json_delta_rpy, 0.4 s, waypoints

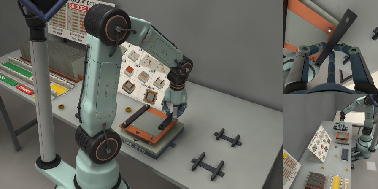R 320 -75 124, 1 8 -100, 2 -100 -8, 20, tips 0 -22 147, 12 10 144, -12 10 144. Base. Camera -472 -532 853, 65 51 -56, 60 -80 -4

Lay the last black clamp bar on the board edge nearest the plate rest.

{"arm": {"position": {"x": -42.8, "y": 19.3, "z": -6.0}, "rotation": {"roll": 0.8, "pitch": 0.5, "yaw": -1.4}, "grip": 0.04, "thumb": {"thumb_x": 0.0, "thumb_y": 14.3, "thumb_z": -6.2}, "index": {"index_x": -7.0, "index_y": -8.0, "index_z": -4.0}, "middle": {"middle_x": 7.0, "middle_y": -7.0, "middle_z": -4.0}}}
